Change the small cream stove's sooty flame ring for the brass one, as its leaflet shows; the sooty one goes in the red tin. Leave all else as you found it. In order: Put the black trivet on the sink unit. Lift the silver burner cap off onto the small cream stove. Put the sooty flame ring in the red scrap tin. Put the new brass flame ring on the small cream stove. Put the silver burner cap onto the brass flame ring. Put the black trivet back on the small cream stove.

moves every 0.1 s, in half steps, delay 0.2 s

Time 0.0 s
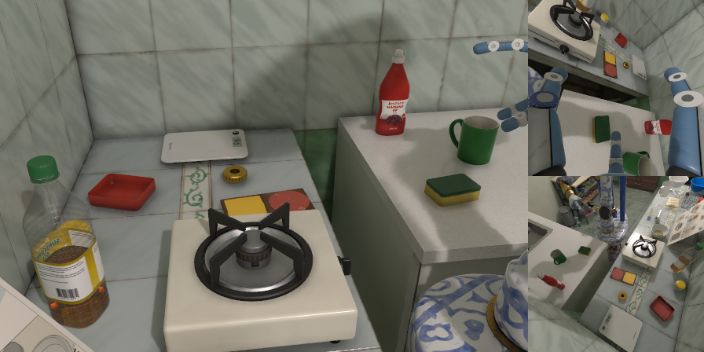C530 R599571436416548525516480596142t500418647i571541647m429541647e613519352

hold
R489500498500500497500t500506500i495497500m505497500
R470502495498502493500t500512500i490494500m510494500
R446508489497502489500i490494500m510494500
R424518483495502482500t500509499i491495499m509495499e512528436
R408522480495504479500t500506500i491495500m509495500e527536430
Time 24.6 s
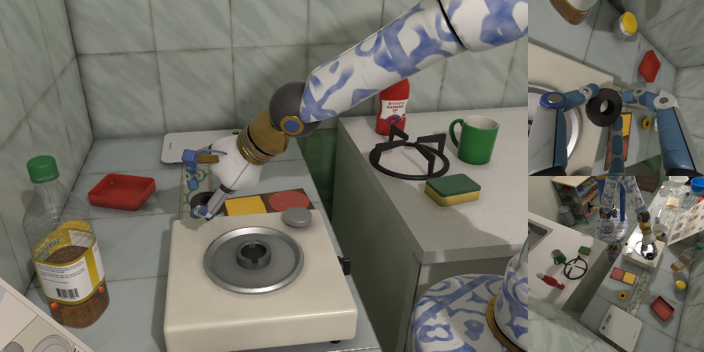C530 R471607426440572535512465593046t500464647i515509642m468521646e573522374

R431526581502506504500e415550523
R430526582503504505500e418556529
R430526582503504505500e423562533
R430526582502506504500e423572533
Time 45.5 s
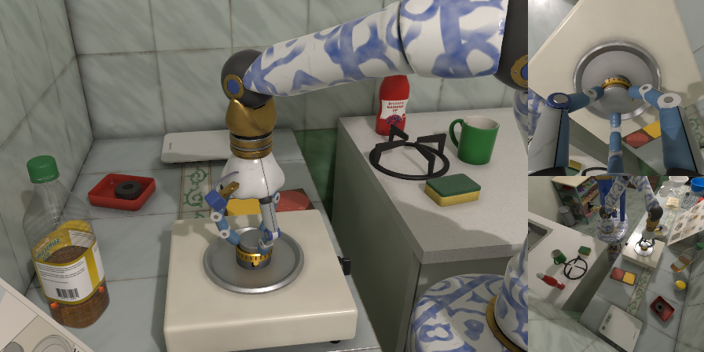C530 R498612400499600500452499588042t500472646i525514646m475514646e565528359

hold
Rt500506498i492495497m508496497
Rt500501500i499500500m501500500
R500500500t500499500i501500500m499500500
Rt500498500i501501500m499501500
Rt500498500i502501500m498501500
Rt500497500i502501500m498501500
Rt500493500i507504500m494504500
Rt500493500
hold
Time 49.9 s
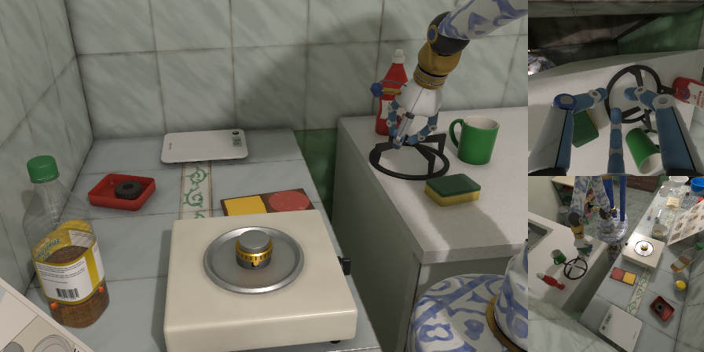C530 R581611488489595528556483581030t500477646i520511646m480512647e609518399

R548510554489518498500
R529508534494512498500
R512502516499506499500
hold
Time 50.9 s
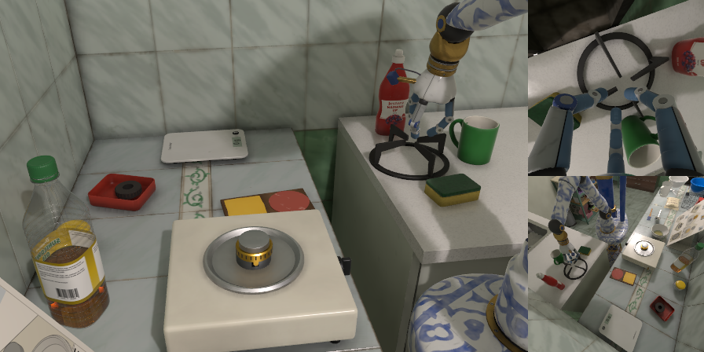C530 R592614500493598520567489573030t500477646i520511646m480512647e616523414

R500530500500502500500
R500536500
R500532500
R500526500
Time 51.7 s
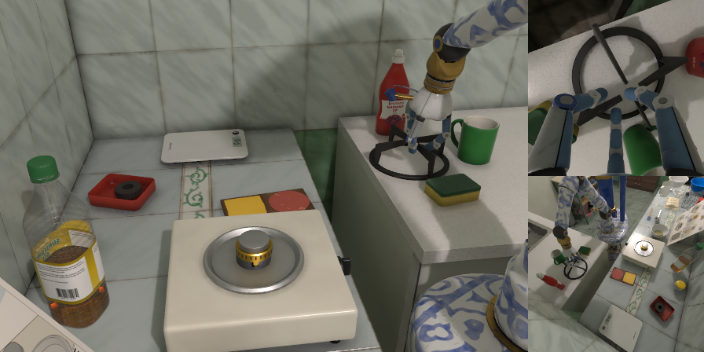C530 R592624500494598520568489572030t500477646i520511646m480512647e616525418

Rt500502500i498499500m503498500
Rt500504500i496498500m505497500
Rt500504500
Rt500504500i496498500m505497500
Rt500504500i496498500m505497500
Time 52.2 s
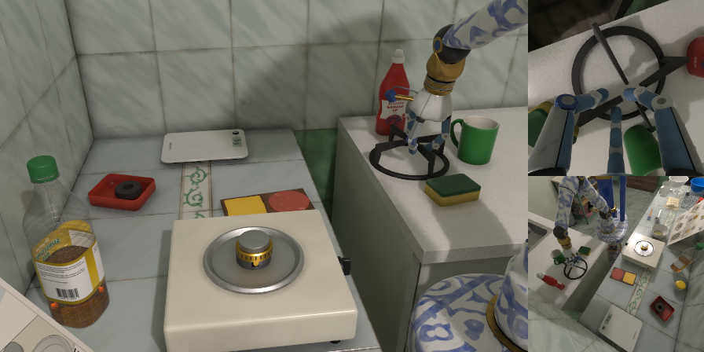C530 R592624500494598520568489572023t500481646i517510647m484509647e616525417

Rt500504500i496498500m505497500
Rt500504500i499500500m505497500
Rt500504500m505497499
Rt500504500i500500499m505497499
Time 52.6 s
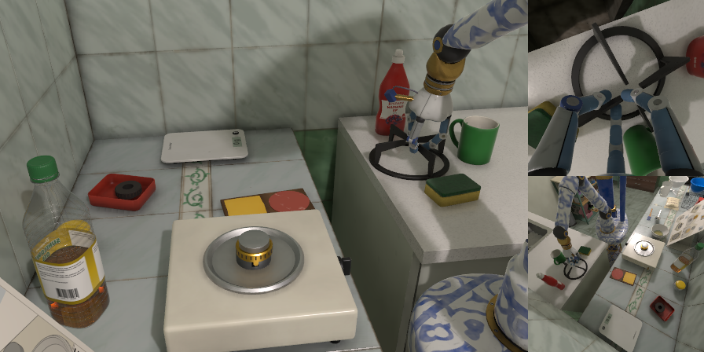C530 R592624500494598520568489572014t500485646i515509647m489506647e616525417

Rt500504500m505497499
Rt500504500m500499500
Rt500505497i492495496m507495495
Rt500516490i478487486m521487484
Rt500525482i467481474m533481470
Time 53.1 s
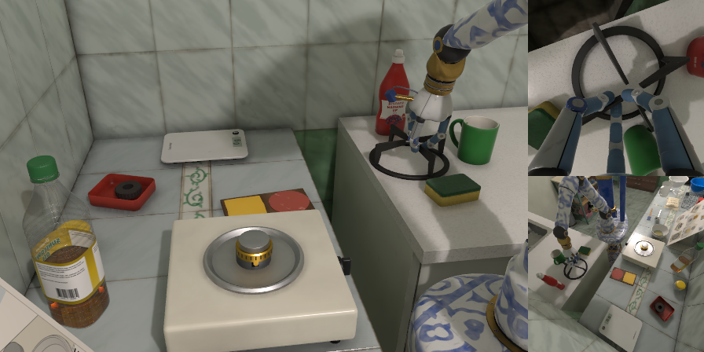C530 R592624500494598520568489572009t500489647i515509646m492505647e616525417

Rt500522486i473485480m528483476
Rt500519488i482490487m523482480
Rt500520487i483492488m520479479
Rt500513492i485496491m512485488
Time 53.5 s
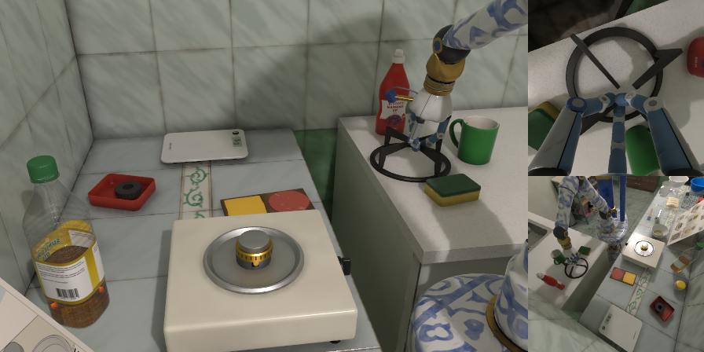C530 R592624500494598520568489572000t500495643i506498641m504506641e616525418

Rt500514491i483496490m512484487
Rt500499503i501508506m492496505
hold
Rt500502502i500507505
Rt500504500i496503502
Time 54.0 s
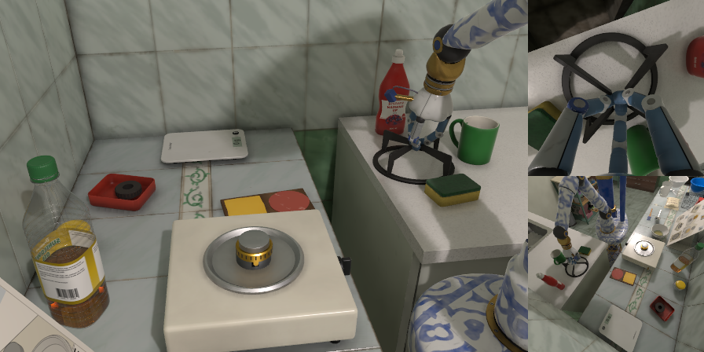C530 R592624500494598520568489572000t500492646i509498643m501507644e616525417

R500494500i495501501
R500484500t500500499i497502500m497498500
R500478500t500494499i502504499m492500500
R500476500t500489499i507507499m488503500
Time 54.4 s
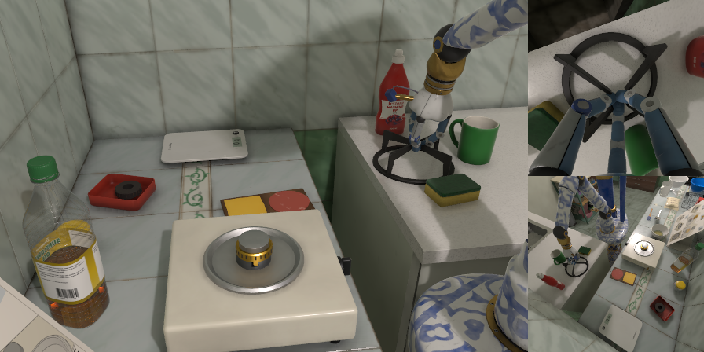C530 R592623500494598520568489573000t500493648i509503648m496506647e616525417

R501482499500496500500t500486499i511508499m484506499
R504490496500490500500m488506500
R505494494500484500500m494504500
R507496493500478500500
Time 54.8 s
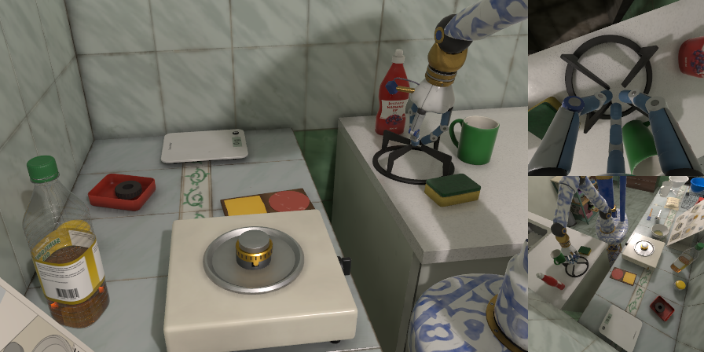C530 R592618500493598520566489574021t500481647i516509646m484509647e616524415

R508496491500476500500
R509498492500474500500
R507500493500476500500
R507502493499478499500
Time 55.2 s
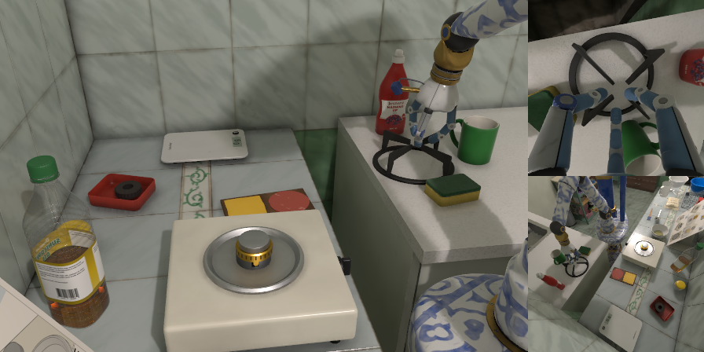C530 R594618498490598519553489584030t500477646i520511646m480512647e618523413

R505502494499482499500
R504502496499488501500
R503508497499494501500
R501518499500498500500
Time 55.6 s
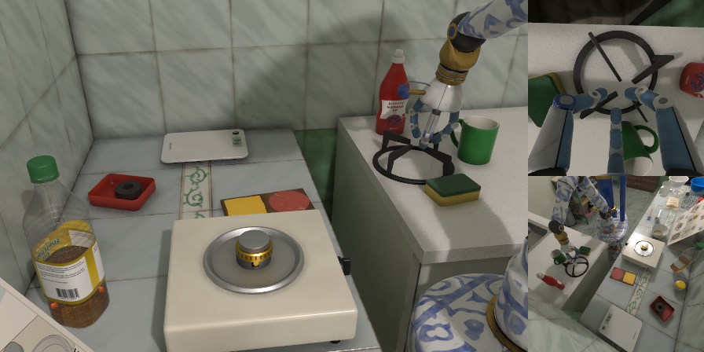C530 R595618496488598517540489591030t500477646i520511646m480512647e620524413

R500522500
R500520500
R500516500
R500510500
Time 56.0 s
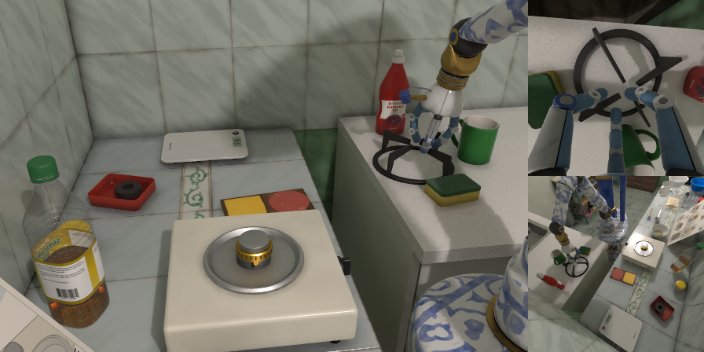C530 R595622496487598516538490592030t500477646i520511646m480512647e621525415

R500506500
R500504500
hold
hold
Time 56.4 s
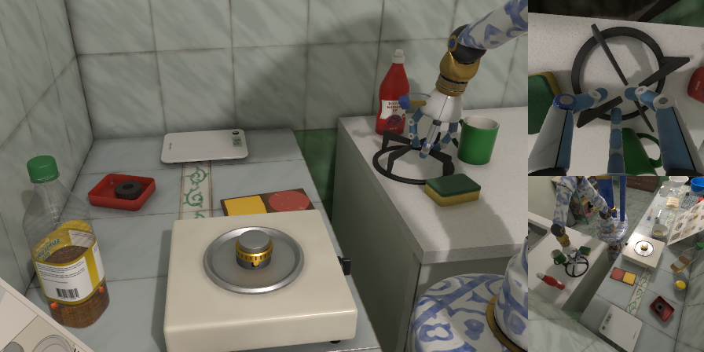C530 R595624496487598516538490592030t500477646i520511646m480512647e621525416

hold
Rt500503500i497498500m504498500
R499500501t500504500i496498500m505497500
Rt500504500i496498500
Rt500504500i496498500m505497500
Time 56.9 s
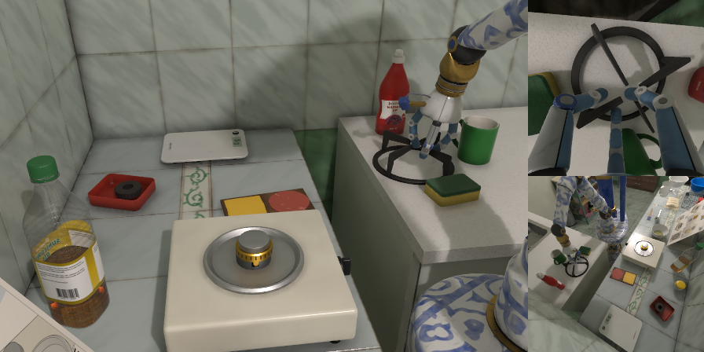C530 R595624496487598516538490592025t500480646i518510647m483510647e621525416

Rt500504500i496498500m505497500
Rt500504500i496498500m505497500
Rt500504500i496497500m505497499
Rt500504500i496497500m505497499
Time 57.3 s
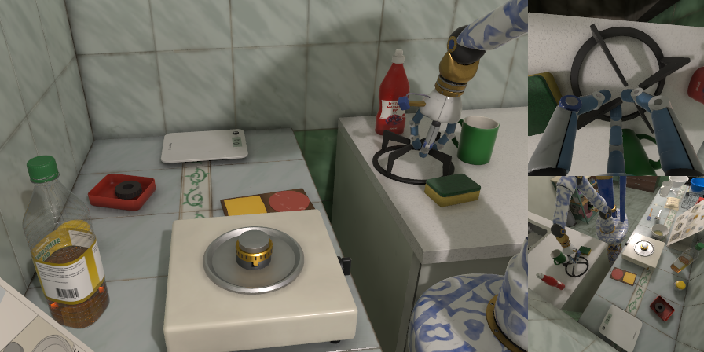C530 R595624496487598516538490592015t500484646i514508647m488507647e621525416

Rt500504500i500500499m505497500
Rt500504500i500500499m500499500
Rt500504500
Rt500503498i493496497m507496496
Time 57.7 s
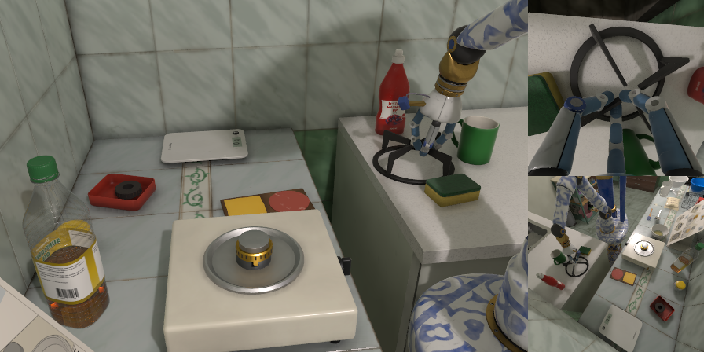C530 R595624496487598516538490592009t500489647i513507647m491506647e621525416

Rt500511494i483490491m518489489
Rt500515490i478487486m523486484
R499496499i481489488m520487486
R499488499i484492489m517487486
R500480500t500516491i485493490m518485486
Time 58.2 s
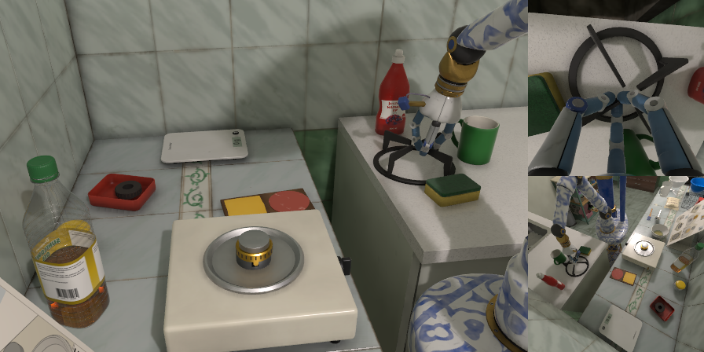C530 R595624496487598516539490592001t500490646i508504645m495505646e621525416

R500478500t500514492i486494491m516485487
R500480500t500515491i484494490m516483486
R500484500t500517490i481493488m517481484
R500488500t500519488i479491485m518479481
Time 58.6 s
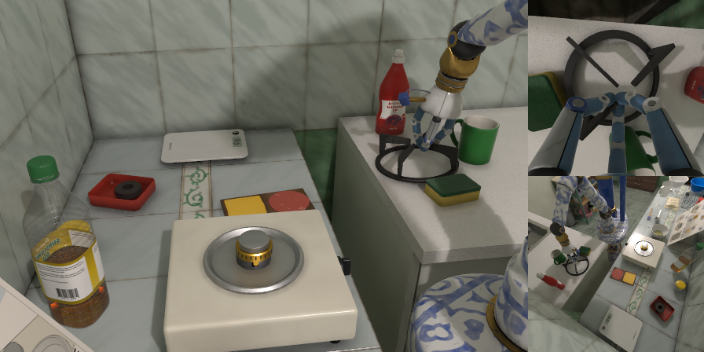C530 R595621496487598516539490592000t500491645i508502644m498506645e620524414

Rt500520487i478491484m519478480
hold
Ri478492485m518477480
hold
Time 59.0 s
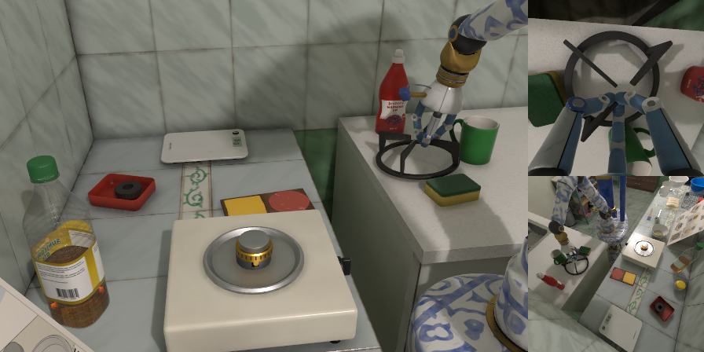C530 R595619496487598516538490592000t500491645i507502644m498506645e620524414

hold
R502500507i479493485m518476480
R501504514
R501508517t500521486m517475479
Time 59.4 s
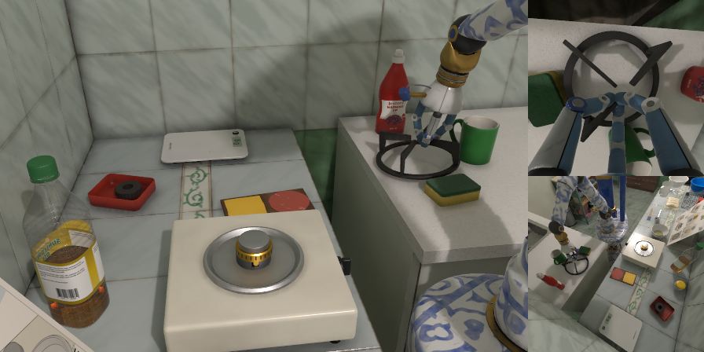C530 R595619496487598516538490592000t500491645i506502644m498506645e620524414

R501510514
R500512508i480494486m517474479e511510512
R500512503
R500508500
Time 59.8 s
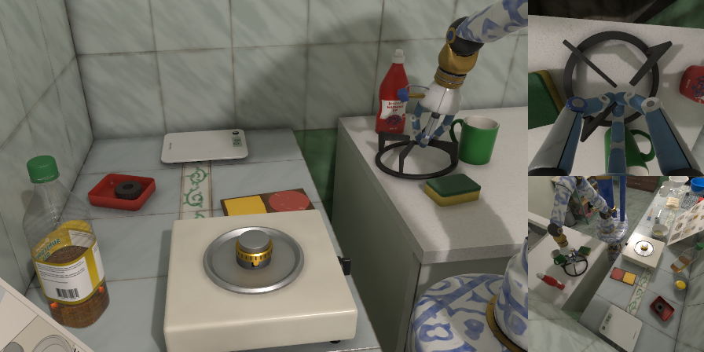C530 R595622500487598516538490592000t500491645i506502644m497506645e621526418

R499506499
R500504500i480495487m517473479
R500502500t500516490i486495491m516480484
Rt500506497i495499497m505493496
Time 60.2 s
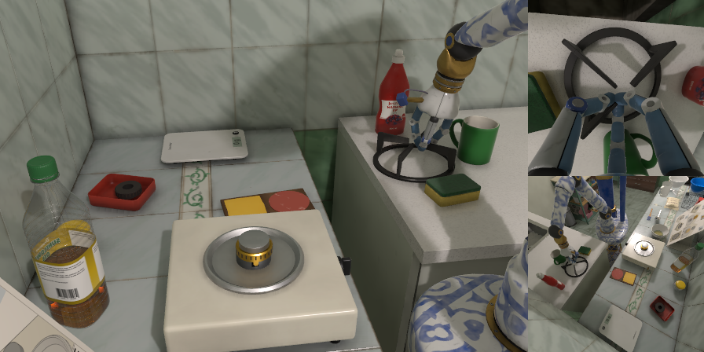C530 R595624500487598516538490592000t500491645i506502644m497505645e622527419

Rt500499500i501500500m499500500
R501498499t500499500i501501500m499500500
Rt500498500i502501500m499500500
Rt500498499m498500499
